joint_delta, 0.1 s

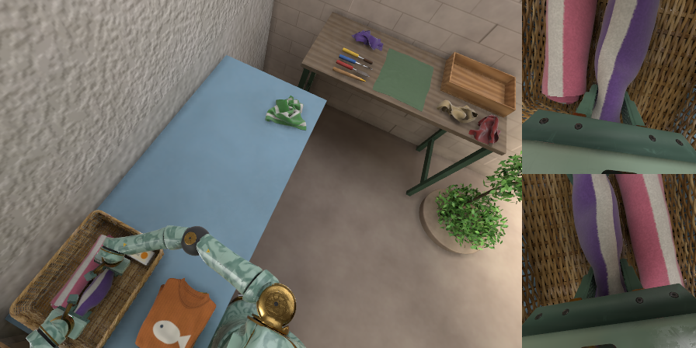R joints 88 17 -98 50 -94 61 -80, 666 -92 31, 19 37 -91, 98 -1 20, 40. L joints 91 7 -104 45 -101 66 -73, 669 66 33, 20 -20 -96, -98 1 -20, 40. Torso joints 276. Base. Camera 220 -210 1148, 8 -43 -90, -90 -42 12

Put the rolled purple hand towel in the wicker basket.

R501500500501500501501523 L502502500504500502501508
